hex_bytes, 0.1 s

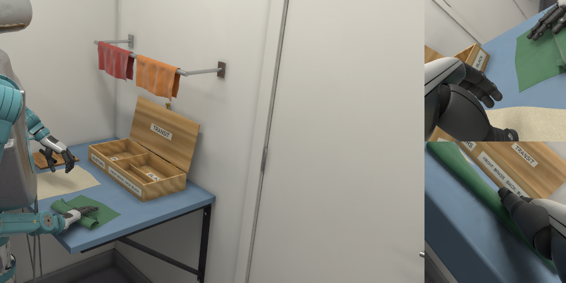R -398 916 1375, 19 91 38, 43 -42 80, 29, tips 55 105 73, 26 143 97, 4 154 102. L -527 787 1611, 14 99 -2, -98 14 17, 44, tips 15 -17 124, 21 -76 125, 4 -77 126. Base. Camera 1675, 3 36 93, 100 -9 0

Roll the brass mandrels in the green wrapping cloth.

800800800800800800AE580080080080080080080080080080080080080080080088B800800800800800800800800800800800800
